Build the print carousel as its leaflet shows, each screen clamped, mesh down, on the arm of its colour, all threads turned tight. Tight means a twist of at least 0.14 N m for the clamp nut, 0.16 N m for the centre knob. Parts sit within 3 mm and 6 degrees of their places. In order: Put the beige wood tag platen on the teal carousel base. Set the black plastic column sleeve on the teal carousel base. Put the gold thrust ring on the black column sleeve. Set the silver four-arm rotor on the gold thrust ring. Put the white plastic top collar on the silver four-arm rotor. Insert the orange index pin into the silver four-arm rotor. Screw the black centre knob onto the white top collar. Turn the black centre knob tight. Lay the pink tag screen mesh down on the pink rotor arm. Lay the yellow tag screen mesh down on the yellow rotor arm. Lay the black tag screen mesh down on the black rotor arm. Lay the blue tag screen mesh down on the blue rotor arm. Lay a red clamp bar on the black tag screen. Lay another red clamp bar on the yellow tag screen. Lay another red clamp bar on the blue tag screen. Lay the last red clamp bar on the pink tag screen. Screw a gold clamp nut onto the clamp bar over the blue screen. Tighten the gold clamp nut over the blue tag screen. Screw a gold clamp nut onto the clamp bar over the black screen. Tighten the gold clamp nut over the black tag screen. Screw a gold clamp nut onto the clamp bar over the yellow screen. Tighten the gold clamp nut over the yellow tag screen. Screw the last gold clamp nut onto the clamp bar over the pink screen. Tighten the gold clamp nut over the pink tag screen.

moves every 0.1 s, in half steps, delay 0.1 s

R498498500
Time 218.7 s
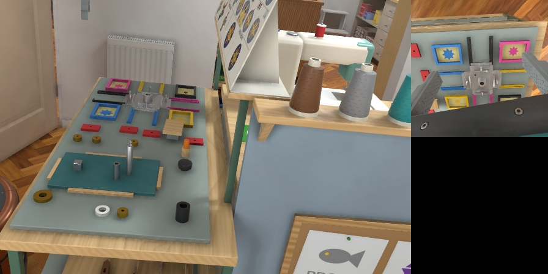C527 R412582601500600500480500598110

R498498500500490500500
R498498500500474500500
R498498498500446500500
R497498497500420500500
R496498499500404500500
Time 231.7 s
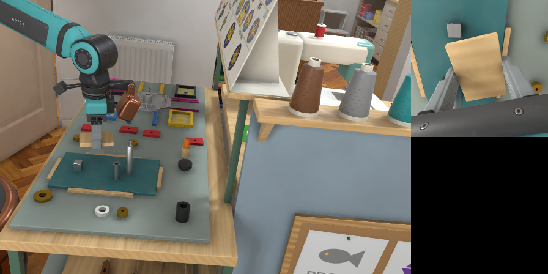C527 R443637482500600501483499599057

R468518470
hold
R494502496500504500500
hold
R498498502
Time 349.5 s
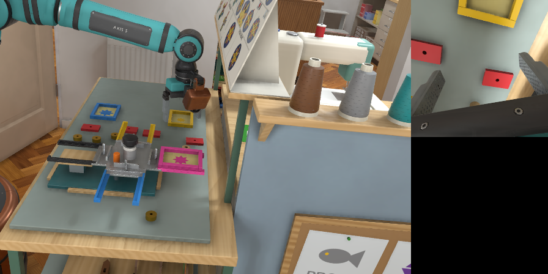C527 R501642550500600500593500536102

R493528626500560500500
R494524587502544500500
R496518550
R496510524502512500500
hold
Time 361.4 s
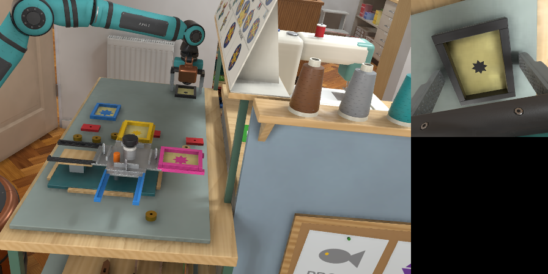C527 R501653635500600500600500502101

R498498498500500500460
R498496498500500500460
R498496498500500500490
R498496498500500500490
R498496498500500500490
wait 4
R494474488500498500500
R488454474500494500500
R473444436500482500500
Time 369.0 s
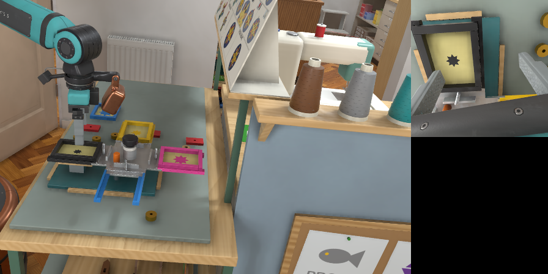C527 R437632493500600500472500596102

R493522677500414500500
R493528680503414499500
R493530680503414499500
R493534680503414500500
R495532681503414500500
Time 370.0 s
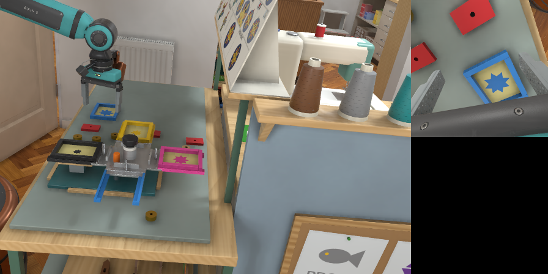C527 R436643558500600499401501517102

R497526586502458502500
R496520549
R499510522502490500500
R498504508
hold
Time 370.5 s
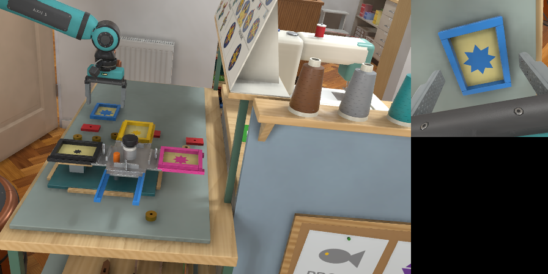C527 R436647569500600500400500499102

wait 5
R498498498
hold
hold
R500510500
R500522500
R500532500
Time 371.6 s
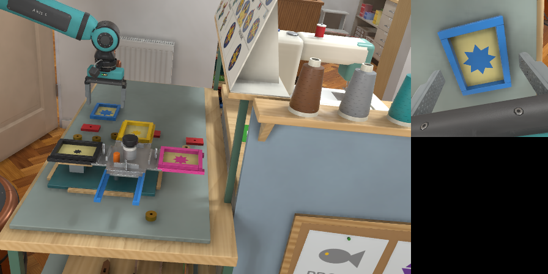C527 R436648569500600500400500499102

R500532500
R498522500
R498512500
hold
hold
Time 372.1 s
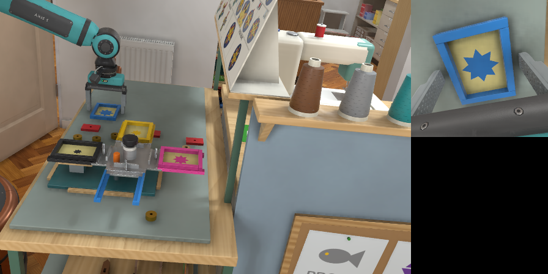C527 R436653569500600500400500499102

R498498500500500500460
R498498500500500500460
R498498500500500500460
R498498500500500500490
R498498500500500500490
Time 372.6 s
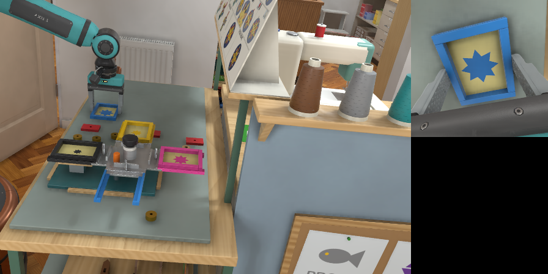C527 R436653569500600500400500499083

R498498500500500500490
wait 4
R502474492
R504450478
R515428442
R525422404
R536420370
R540422353
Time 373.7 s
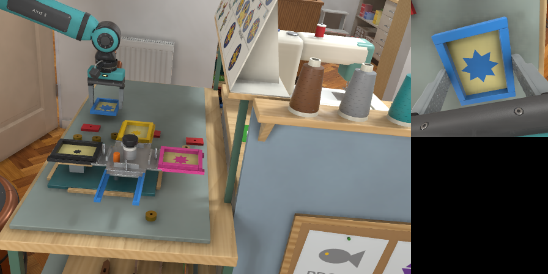C527 R438644561500600501400500499083

R542422343
R544426339
R544434335
R546442331
R546448329
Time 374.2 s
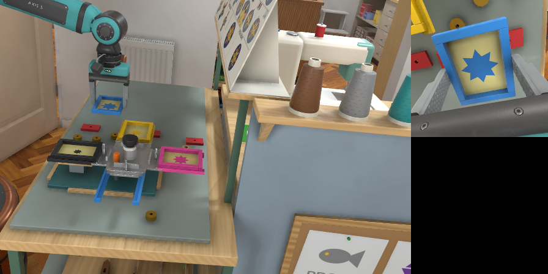C527 R447630532500600501400500499083

R546450329
R546454327
R546460327
R546472325
R546484325498498500500
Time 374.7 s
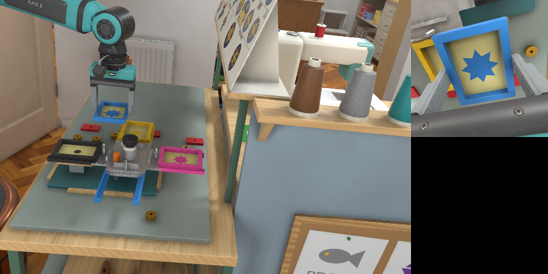C527 R456622500500600501400500499083

R548492325
R549496323
R547498323
R548500325
R544504341
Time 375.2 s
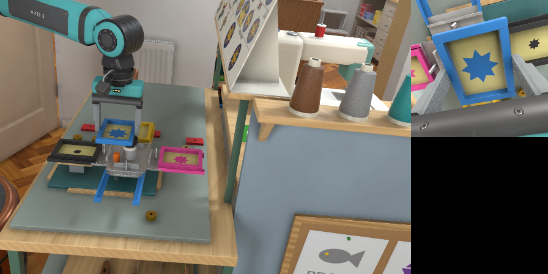C527 R465620466500600501400500498083

R537514363
R526544403
R513570442
R505582474
R500574492
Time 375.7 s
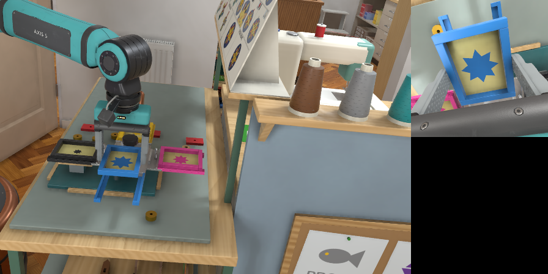C527 R471627445500600501400500498083

R500548498
hold
hold
R498500502
hold
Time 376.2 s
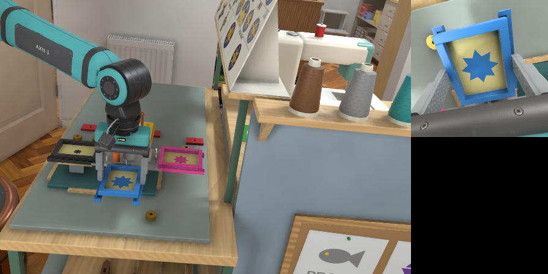C527 R471636444500600500400500498083

hold
hold
hold
R496496504
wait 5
R498500500500502500500
R498502500
R498506500
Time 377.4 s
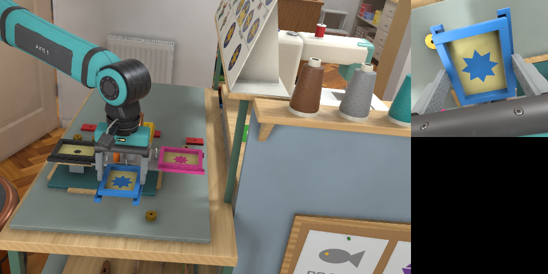C527 R471636444500600500400500498083

R498508500
R496508502
R496506502
hold
hold
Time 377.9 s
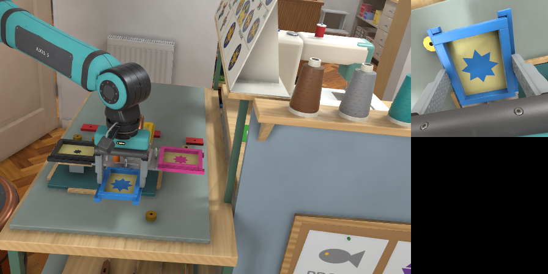C527 R471638444500600500400500499083

hold
R498498502500500498511
hold
hold
R498498500500500500500
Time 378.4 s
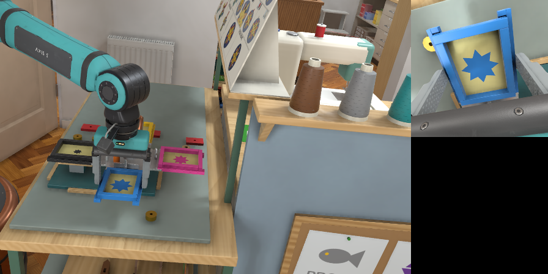C527 R471638444500600500400500499094

hold
hold
R498496502
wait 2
R496470504
R494444512
R479422542
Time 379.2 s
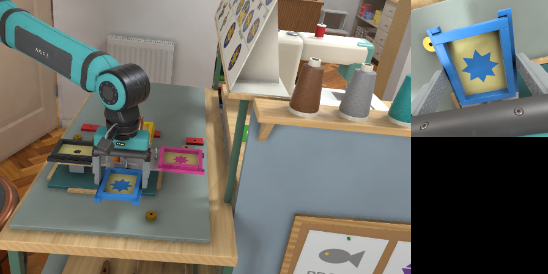C527 R471637444500600500400500499094

R465418580
R449428617
R438442641500500500478
R430460655
R428476663
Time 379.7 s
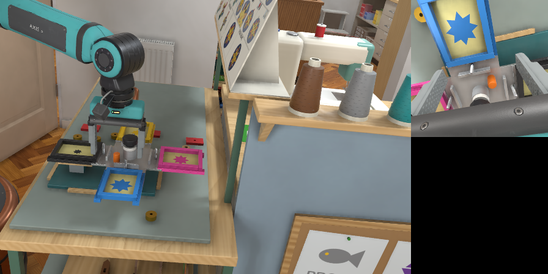C527 R464624461500600500400500499080

R426494665
R426508665
R428526663
R428542661
R430554659
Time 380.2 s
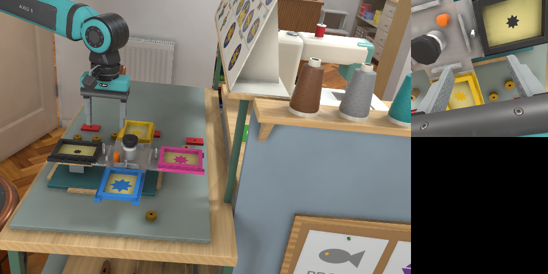C527 R451624492500600500400500499072

R430562657
R432568655
R432574651
R436576643
R441574631
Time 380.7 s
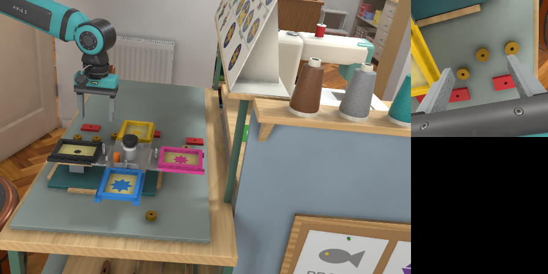C527 R438637521500600500400500499072

R453564603
R467552574
R482532542
hold
hold
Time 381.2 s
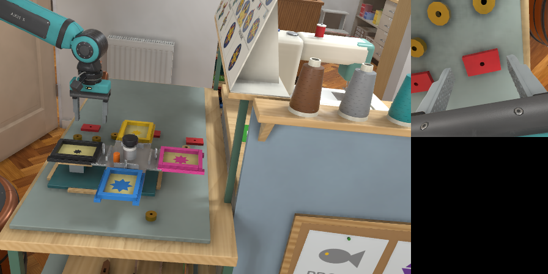C527 R431648537500600500400500499072

hold
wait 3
R498500500
hold
hold
R498512500
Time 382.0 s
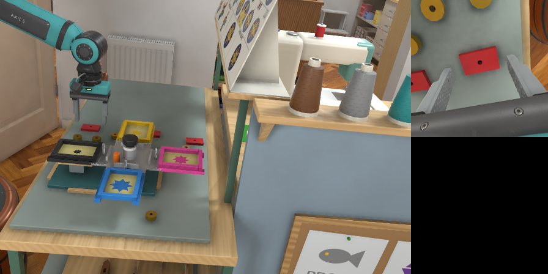C527 R431648538500600500400500499072

R498524500
R498532500
R498532500
hold
R498512500
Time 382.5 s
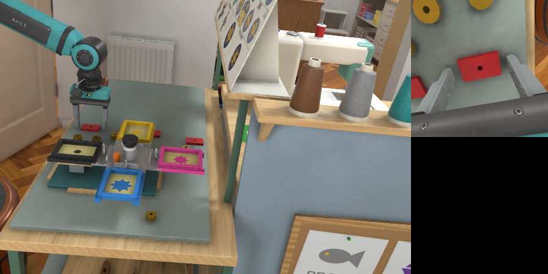C527 R431654537500600500400500499072

hold
R498500500
hold
R498498500500498500460
R498498500500498500460
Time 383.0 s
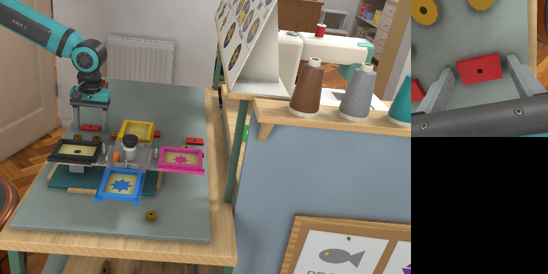C527 R431654537500600500400500499062

R498498500500500500460
R498498500498500500490
R498498502498500500490
R498498502500500500490
hold
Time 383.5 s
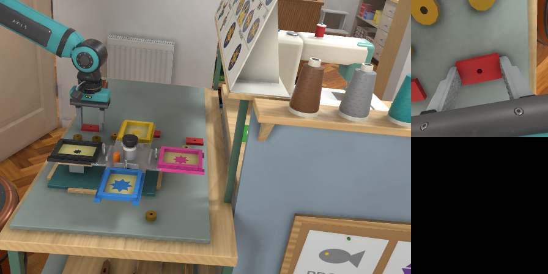C527 R431654537500600500400500498053

hold
hold
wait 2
R502476490500506500500
R508454474500518500500
R523436438500546500500
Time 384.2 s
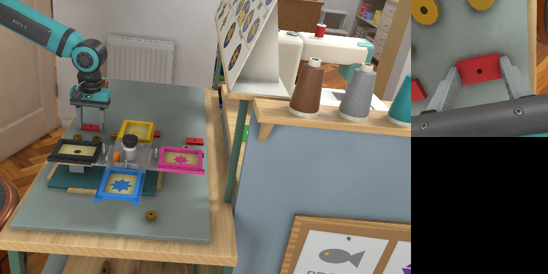C527 R431652536500600500400500501053

R535430402498572500500
R548430371498596500500
R554430354498606500500
R557428346498612501500
R557428345497614499500
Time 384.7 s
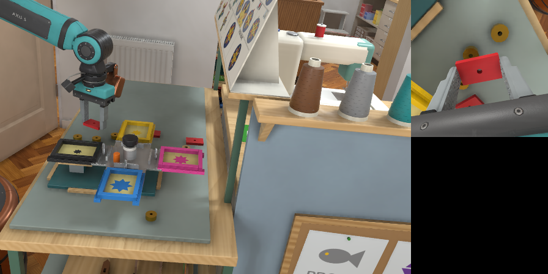C527 R440639515500600501416499554053

R559430343497616499500
R557434344497616500500
R554448349498612499500
R549466361498602499500
R538490394498580499500
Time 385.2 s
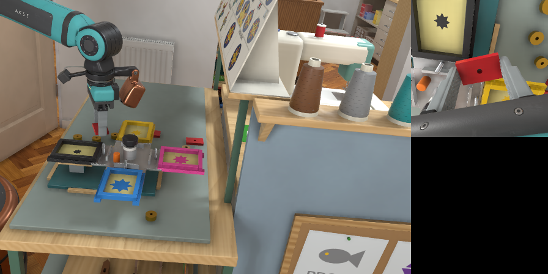C527 R451628486500600501474499597053

R525508428498554499500
R514512464498530500500
R505508484
hold
hold
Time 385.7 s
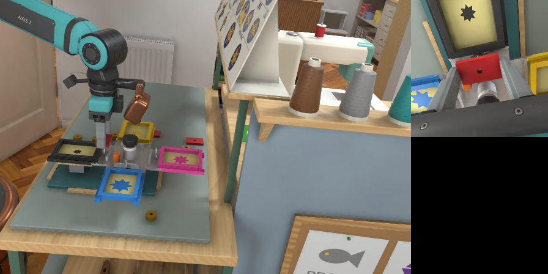C527 R454630477500600500498500600053

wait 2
R498498500
R496500500
R496504500500502500500
R496508502
R496510502
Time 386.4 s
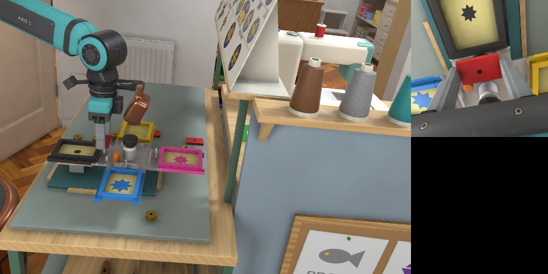C527 R454631476500600500499500600053

R498512502
R498512502
R498512502
R498512502
R498512502
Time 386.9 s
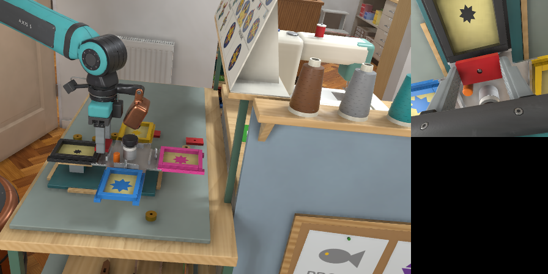C527 R454634476500600500499500600053

R498514502
R498512500
R498508500
hold
hold
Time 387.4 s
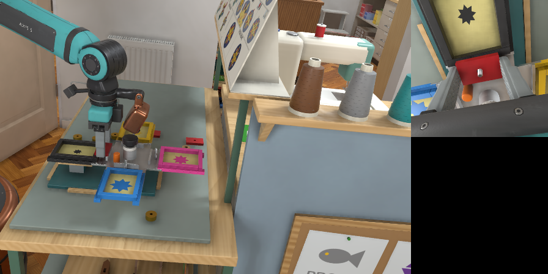C527 R454636476500600500499500600053

hold
R498498502500500500511
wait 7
R496496502
hold
hold
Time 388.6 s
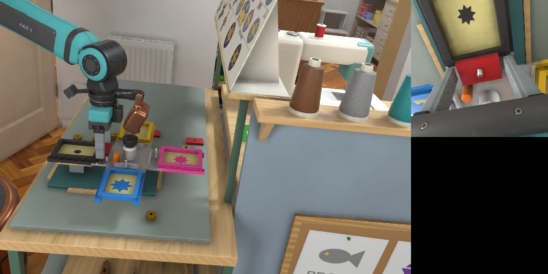C527 R454636476500600500499500600064

R498472502
R498450508
R502438532
R503446564500500500488
R507468608500502500500
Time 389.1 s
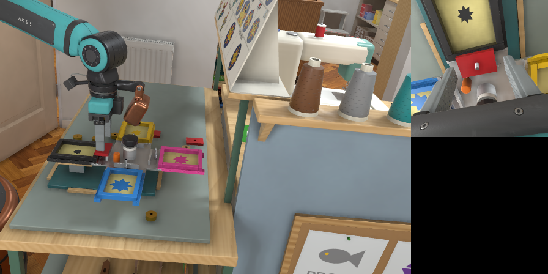C527 R454629480500600500499500600054

R513484644
R513498670500504500500
R515504680
R514506684500504500500
R515508684
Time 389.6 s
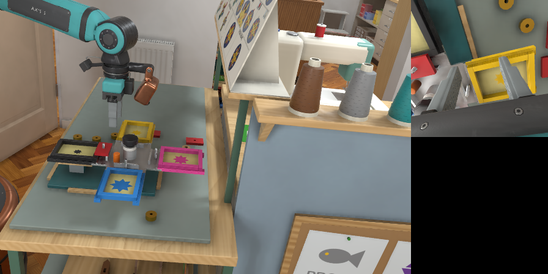C527 R457628509500600500501500600052

R514518678500504500500
R512532664
R510566630
R506596592502502500500
R503604554
